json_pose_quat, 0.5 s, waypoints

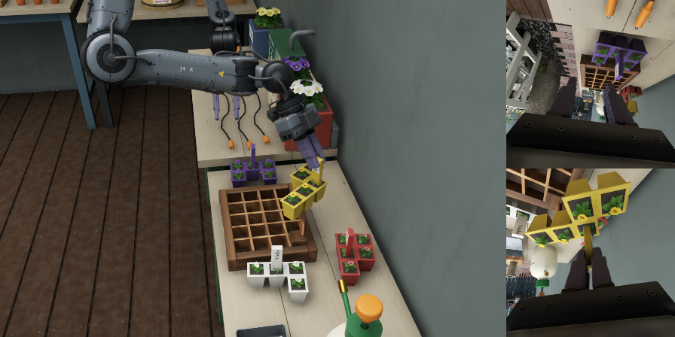R 421 -364 1028, 47 -35 -81, 60 80 0, 11. L 173 -106 978, 12 -66 -74, 98 19 0, 44. Camera 383 -1245 1669, -9 79 -61, 99 12 0
{"right": {"position": [0.421, -0.364, 1.028], "rotation": [0.295, 0.303, 0.901, -0.097], "gripper": 0.011}, "left": {"position": [0.173, -0.106, 0.978], "rotation": [0.275, 0.595, 0.720, -0.228], "gripper": 0.044}}

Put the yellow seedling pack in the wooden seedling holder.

{"right": {"position": [0.357, -0.431, 1.019], "rotation": [0.260, 0.523, 0.794, -0.173]}, "left": {"position": [0.173, -0.107, 0.978]}}
